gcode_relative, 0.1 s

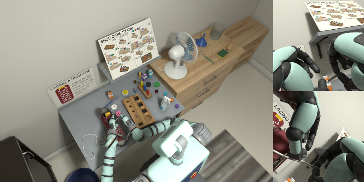R 551 3 160, 84 -8 -54, 54 4 84, 0, tips 15 32 90, 16 44 92, 6 37 57. L 552 36 163, 39 -72 -57, -78 8 -63, 6, tips 14 -26 91, 15 -53 91, 5 -37 62. Base. Camera -18 365 1505, 42 -36 -83, -62 -78 3

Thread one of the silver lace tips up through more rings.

T1 G91 G1 X0.1 Y0.0 Z0.8
T2 G91 G1 X0.5 Y-1.0 Z0.1 A-0.5 B-0.3 C-0.4 S6.6
